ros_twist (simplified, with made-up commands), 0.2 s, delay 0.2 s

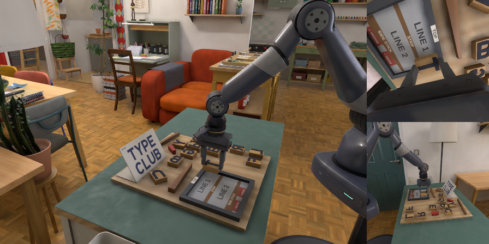R 520 -146 73, 0 0 -100, 77 -63 0, 55. Base. Camera 781 550 540, -20 -90 -39, -98 21 2

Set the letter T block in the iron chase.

twist: {linear: {x: -0.002, y: 0.004, z: -0.040}, angular: {x: 0.00, y: 0.00, z: 0.00}}
gripper: {position: 0.045}
cmd_vel: {linear: {x: 0.000, y: 0.000}, angular: {z: 0.00}}
